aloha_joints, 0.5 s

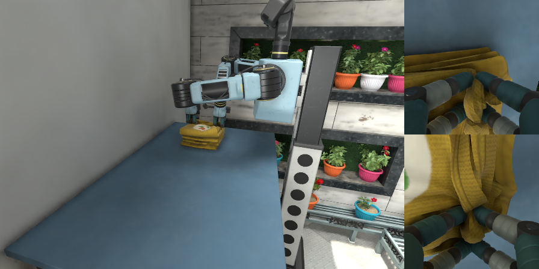R joints 98 19 -110 124 -94 93 7, 316 -96 87, 9 -36 -93, 11 -92 37, 2, tips 19 -11 129, 19 7 129, -19 5 128, -19 -5 128. L joints 80 16 -91 88 -94 65 -11, 462 -78 86, 2 -38 -93, 14 -92 37, 0, tips 18 11 129, 19 -6 128, -19 -9 129, -19 12 130. Torso joints 656. Base. Camera 3 981 459, 33 -87 -36, -93 -37 2
[1.393, 0.283, -1.582, 1.538, -1.634, 1.132, -0.190, 0.00, 0.018, 0.011, 0.129, 0.019, -0.006, 0.128, -0.019, -0.009, 0.129, -0.019, 0.012, 0.130, 1.709, 0.337, -1.925, 2.164, -1.635, 1.624, 0.114, 0.02, 0.019, -0.011, 0.129, 0.019, 0.007, 0.129, -0.019, 0.005, 0.128, -0.019, -0.005, 0.128, 0.656, 0.000, 0.000, 0.000]

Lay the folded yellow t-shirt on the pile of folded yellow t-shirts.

[1.464, 0.081, -1.636, 1.330, -1.596, 1.342, -0.180, 0.00, 0.019, -0.006, 0.120, 0.019, 0.019, 0.112, -0.019, 0.018, 0.111, -0.019, -0.018, 0.111, 1.690, 0.578, -1.904, 2.285, -1.713, 1.442, 0.005, 0.00, 0.018, 0.007, 0.120, 0.019, -0.019, 0.111, -0.019, -0.019, 0.112, -0.019, 0.019, 0.112, 0.656, 0.000, 0.000, 0.000]
